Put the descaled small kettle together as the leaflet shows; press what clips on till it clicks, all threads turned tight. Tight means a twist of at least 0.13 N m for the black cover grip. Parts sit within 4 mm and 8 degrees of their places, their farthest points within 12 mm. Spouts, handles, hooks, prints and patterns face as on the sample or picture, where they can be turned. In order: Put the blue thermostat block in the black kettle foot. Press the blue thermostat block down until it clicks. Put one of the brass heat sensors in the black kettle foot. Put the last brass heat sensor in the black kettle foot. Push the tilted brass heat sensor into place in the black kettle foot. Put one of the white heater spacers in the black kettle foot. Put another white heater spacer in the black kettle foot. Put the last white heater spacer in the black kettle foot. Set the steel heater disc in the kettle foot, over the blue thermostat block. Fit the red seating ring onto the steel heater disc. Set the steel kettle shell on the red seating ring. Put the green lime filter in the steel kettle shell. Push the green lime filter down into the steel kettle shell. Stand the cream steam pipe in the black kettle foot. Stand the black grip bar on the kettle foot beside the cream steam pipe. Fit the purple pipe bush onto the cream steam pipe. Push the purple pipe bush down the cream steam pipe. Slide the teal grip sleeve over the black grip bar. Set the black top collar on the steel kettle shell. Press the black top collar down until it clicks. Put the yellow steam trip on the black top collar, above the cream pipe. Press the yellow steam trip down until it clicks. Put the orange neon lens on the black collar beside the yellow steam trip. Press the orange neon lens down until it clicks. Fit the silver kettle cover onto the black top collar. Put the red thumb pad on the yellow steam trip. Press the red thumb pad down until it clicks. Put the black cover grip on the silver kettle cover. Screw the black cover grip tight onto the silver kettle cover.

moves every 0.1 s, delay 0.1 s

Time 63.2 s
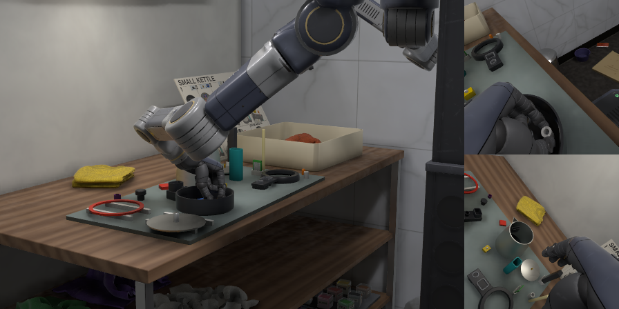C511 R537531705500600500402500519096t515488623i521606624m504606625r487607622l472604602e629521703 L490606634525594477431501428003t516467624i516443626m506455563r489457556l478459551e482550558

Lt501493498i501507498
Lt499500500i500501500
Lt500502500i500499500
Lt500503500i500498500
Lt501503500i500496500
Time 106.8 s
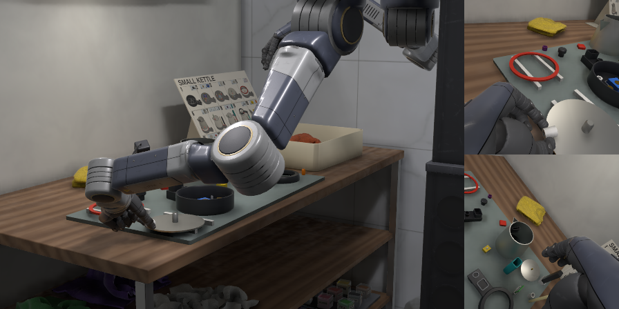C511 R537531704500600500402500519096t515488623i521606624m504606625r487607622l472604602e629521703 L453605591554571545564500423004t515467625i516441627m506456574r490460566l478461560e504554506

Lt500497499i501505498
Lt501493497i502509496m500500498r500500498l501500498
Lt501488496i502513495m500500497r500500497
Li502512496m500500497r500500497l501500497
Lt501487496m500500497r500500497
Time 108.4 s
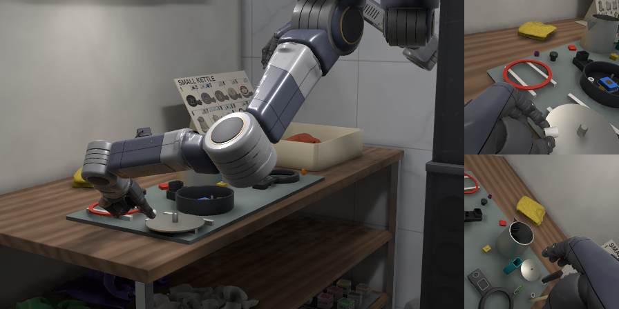C511 R537531704500600500402500519096t515488623i521606624m504606625r487607622l472604602e629521703 L454599593552578535552503415002t516467624i517443626m506456563r491459557l479460552e499549506

L512495519500515512500
L512495519499515512500
L512495518499515512500e486493508
L512495518500515511500e486493509
L512496519500515511500e486494511
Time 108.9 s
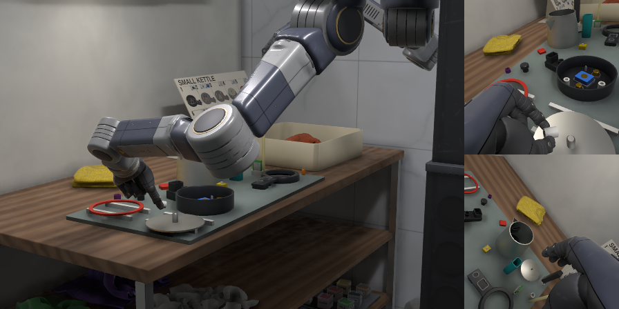C511 R537531704500600500402500519096t515488623i521606624m504606625r487607622l472604602e629521703 L459596603541589520524511403002t516467624i517443626m506455563r490458556l478459551e492546510

L512496519500515512500
L512496518499514512500
L512495518499514512500
L512495518500515512500
L512495518500515511500
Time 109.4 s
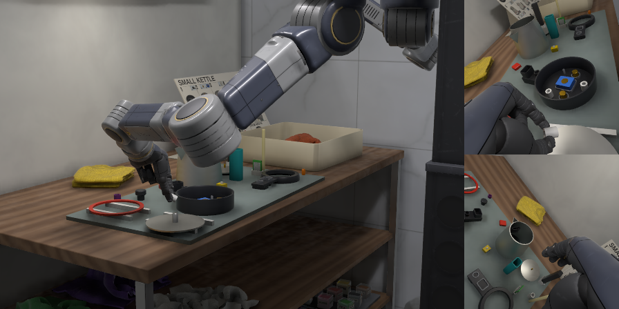C511 R537531704500600500402500519096t515488623i521606624m504606625r487607622l472604602e629521703 L465595613524597509493511401002t516467624i517443626m506455563r490458556l478459551e485543516

L512496518499515511500
L513496517500515512500e486490515
L513496517503515511500
L512496516506514509500
L512496516508514508500
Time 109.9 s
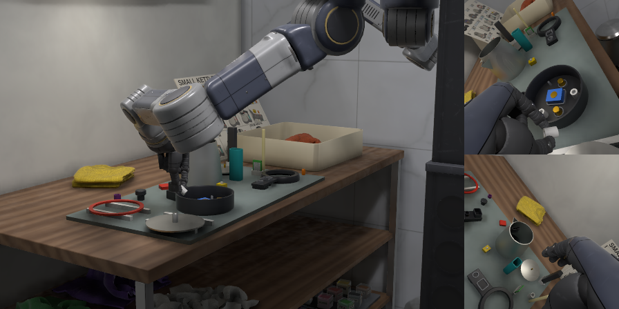C511 R537531705500600500402500519096t515488623i521606624m504606625r487607622l472604602e629521703 L471593623505600507463509408002t516467624i517443626m506455563r490458556l478459551e480541524

L511496515509515508500
L511497515509515507500
L512497516509515507500
L511497516509515508500e498503512
L511497515509515508500
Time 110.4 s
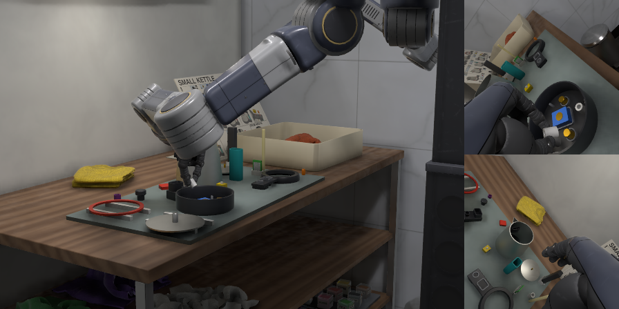C511 R537531704500600500402500519096t515488623i521606624m504606625r487607622l472604602e629521703 L476591633495597523437515424002t516467624i517443626m506455563r490458556l478459551e480544529

L511497515509515507500
L511497515509515507500
L510497515509515508500
L510498514509515507500
L509500513510515506500
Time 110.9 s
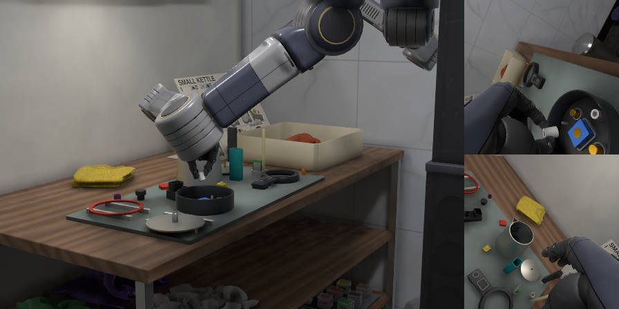C511 R537531705500600500402500519096t515488623i521606624m504606625r487607622l472604602e629521703 L482589642491591542416515448002t516467624i517443626m506455563r490458556l478459551e480547537

L508503512510515506500e500504513
L508506510510515506500
L506508508510515505500
L505511506511515504500
L503513505511515504500
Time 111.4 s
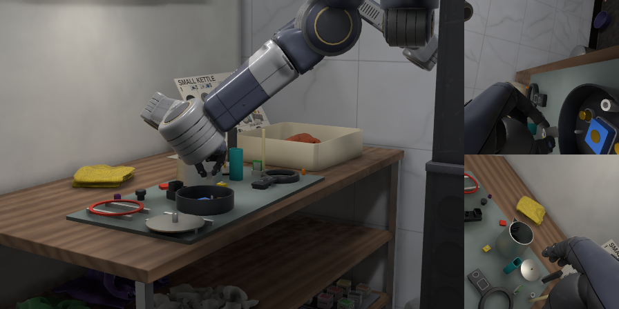C511 R537531705500600500402500519096t515488623i521606624m504606625r487607622l472604602e629521703 L486592649497580560404513477002t516467624i517443626m506455563r490458556l478459551e482550543

L502517503511515503500
L501518501510514503500
L501515500508511502500
L500509499505507501500
L500504498
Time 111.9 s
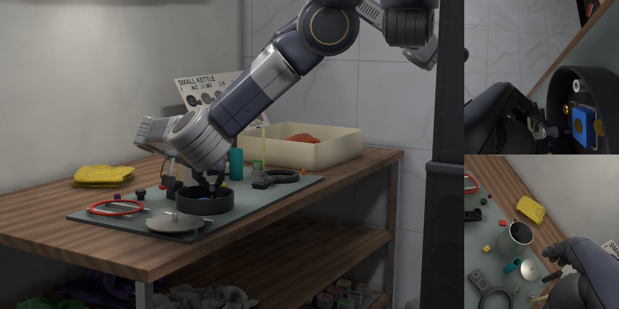C511 R537531705500600500402500519096t515488623i521606624m504606625r487607622l472604602e629521703 L487600651510568572401511504002t516467624i517443626m506455563r490458556l478459551e484554550

L501501498501501500500t503489497r500499500l500499500
hold
L500499499
hold
L500500499500500502500
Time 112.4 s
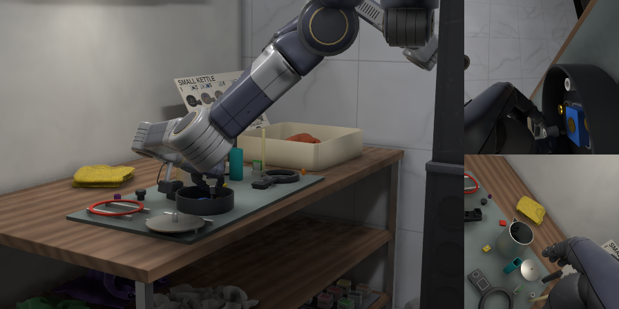C511 R537531705500600500402500519096t515488623i521606624m504606625r487607622l472604602e629521703 L487601651511567573401510505003t518467624i517443626m506455563r490457556l478458551e484554550

L500501499500500504500
L500502499501501505500e497497499
L501503500501501505500
L501505499t500488496
L500508499
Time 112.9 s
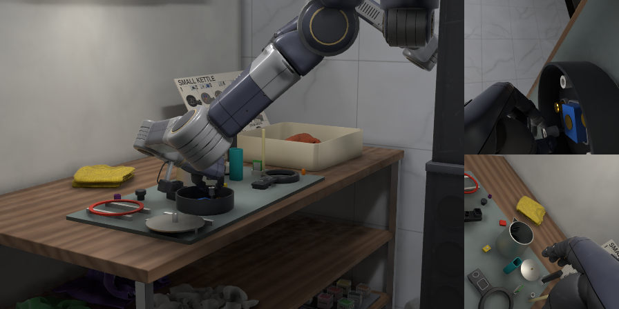C511 R537531705500600500402500519096t515488623i521606624m504606625r487607622l472604602e629521703 L487602652507568573400503507003t518467624i517443626m506455563r490457556l478458551e484553549

L500508499
L501506499
hold
L500501499
hold
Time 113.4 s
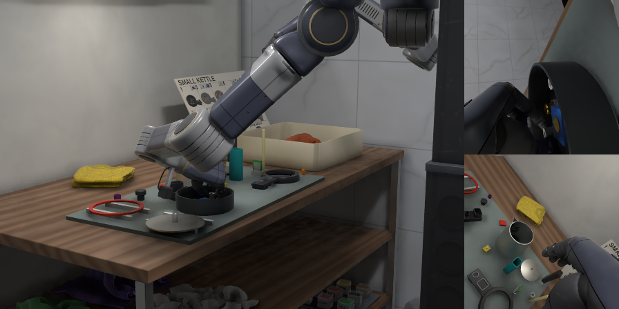C511 R537531705500600500402500519096t515488623i521606624m504606625r487607622l472604602e629521703 L487606652507568573400503507002t517467624i517443626m506455563r490457556l478458551e485554550

hold
Lt501492498i501510497
Lt500497499i500503499
Lt500501500i500499500
Lt500502500i500498500
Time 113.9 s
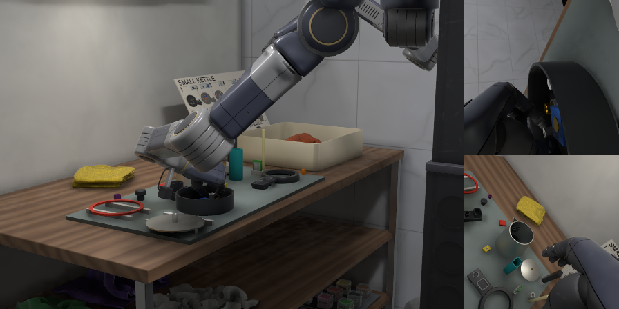C511 R537531705500600500402500519096t515488623i521606624m504606625r487607622l472604602e629521703 L487606651507568573400503507003t517467624i517442626m506455563r490457556l478458551e485554550

L501499499t500503500i500497500
Lt500504500i500496500
Lt499506500i499492499m500502503r500501502l501502502
Lt499503500i499494499m500503505r500502506l500501503
Lt499501500m500500506r500501504l501502505
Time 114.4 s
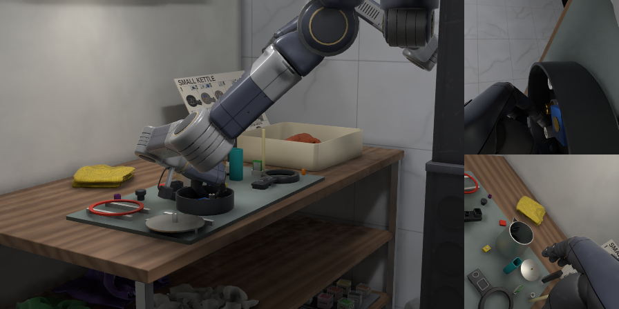C511 R537531705500600500402500519096t515488623i521606624m504606625r487607622l472604602e629521703 L487606652507568573400503507012t516473624i516435626m506457565r490458557l478459552e485554550

Li499499500m500500506r500501503l500501503
Lm500500502r500500502l501502503
Lm500500502l501501503
Lm500500502r500500502
Lm500499503r500500502
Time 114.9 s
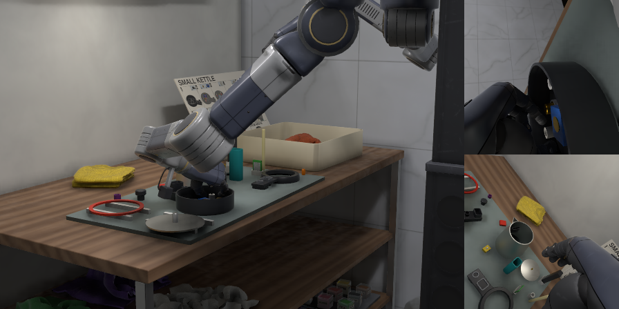C511 R537531705500600500402500519096t515488623i521606624m504606625r487607622l472604602e629521703 L487606652507568573400503507013t516473624i515433626m507457571r490459563l479461558e485554550

Lm500500502r500500502l500500501
L500498499i500501500m500499502r500500502l500500501
L500492499
L500484498499500500500r500501501
L498476493495497499500e491489493
L496472487490494499500e488484487
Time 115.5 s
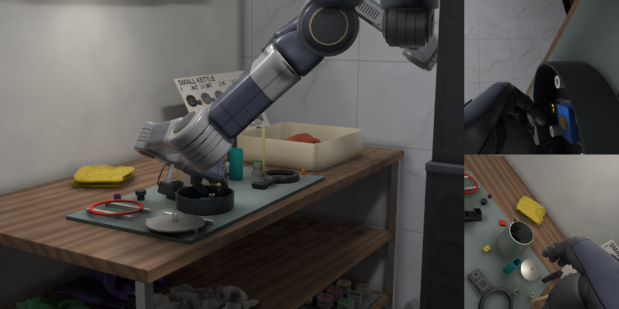C511 R537531705500600500402500519096t515488623i521606624m504606625r487607622l472604602e629521703 L486601651507569572400504506013t516473624i515433626m507456574r490460566l479461559e483552548

L492480477487492499500e490486483
L489491468485491498500e493489479
L487496464485490497500e495490479
L487497464485490496500e496489480
L487497465485490497500e496488482
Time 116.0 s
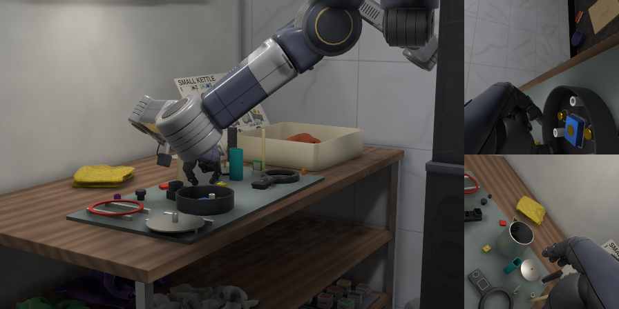C511 R537531705500600500402500519096t515488623i521606624m504606625r487607622l472604602e629521703 L480594636499585552401507488013t516473624i515434626m507456574r490460566l479461559e479545537

L488497465485491497500e496488483
L487497465485491497500e496488485
L487497465485491497500e496487486
L487498466485490497500e496486487
L487498466485490497500
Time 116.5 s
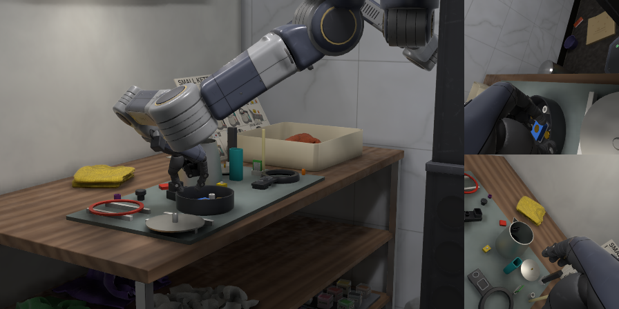C511 R537531704500600500402500519096t515488623i521606624m504606625r487607622l472604602e629521703 L473593616497597526405506468013t516473624i515434626m507456574r490460566l479461559e477539527

L488501468485491497500
L489504472486492497500
L493509482490494498500
L498512493494496499500
L500509498497498499500
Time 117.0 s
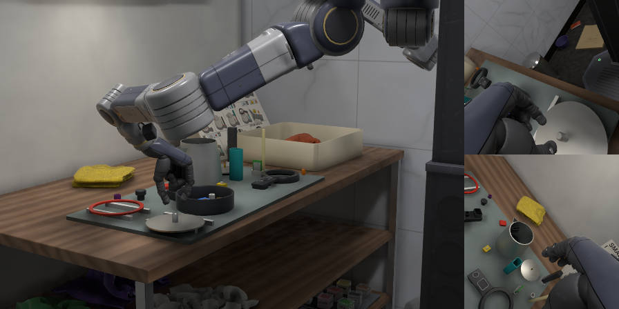C511 R537531704500600500402500519096t515488623i521606624m504606625r487607622l472604602e629521703 L467596601500600502412501453013t516473624i515434626m507456574r490460566l479461559e477536525

hold
hold
hold
L501505499
L501510500
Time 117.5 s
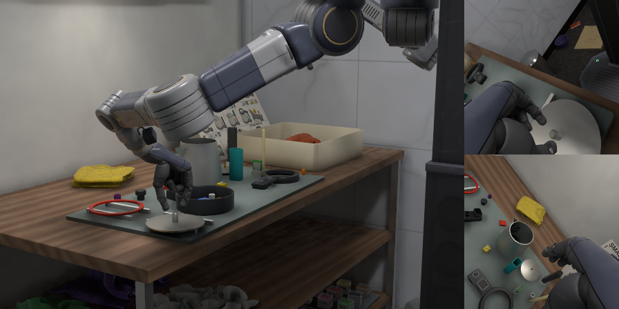C511 R537531704500600500402500519096t515488623i521606624m504606625r487607622l472604602e629521703 L467599601501600501412501452013t516473624i515434626m507456574r490460566l479461559e477537525

L501512500e500502504
L501512499
L501507499
L501502499
hold
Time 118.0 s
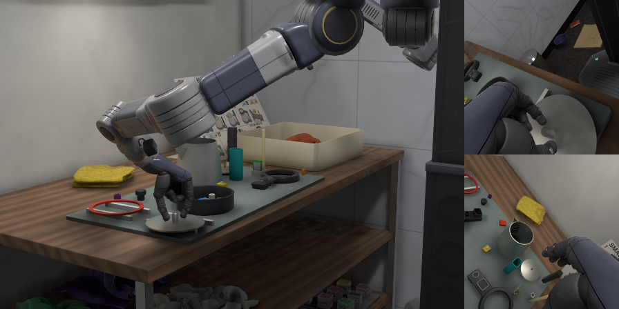C511 R537531704500600500402500519096t515488623i521606624m504606625r487607622l472604602e629521703 L467604601501600501412501452013t516473624i515434626m507456574r490460566l479461559e478538526

hold
Lt499496500i500505500
Lt499495500i500506500
Li500506500
Lt500496500i501506500
Lt500496500i501506500
Lt500496500i500502499
